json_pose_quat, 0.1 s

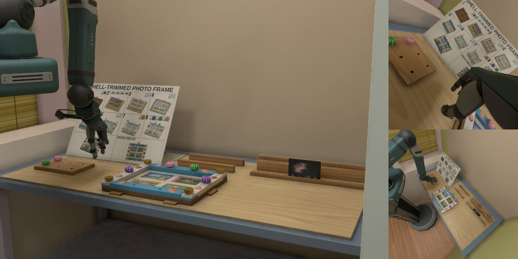R 384 244 893, 2 -2 -100, 80 60 0, 25, tips 15 19 124, 15 74 125, 7 44 74. Base. Camera -268 -1136 1259, 60 78 -19, 79 -61 -1
{"arm": {"position": [0.384, 0.244, 0.893], "rotation": [0.012, 0.446, 0.895, -0.004], "gripper": 0.025, "thumb": [0.015, 0.019, 0.124], "index": [0.015, 0.074, 0.125], "middle": [0.007, 0.044, 0.074]}, "base": [0.000, 0.000, 0.000]}

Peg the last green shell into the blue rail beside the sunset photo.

{"arm": {"position": [0.352, 0.312, 0.890], "rotation": [0.011, 0.369, 0.929, -0.005]}}
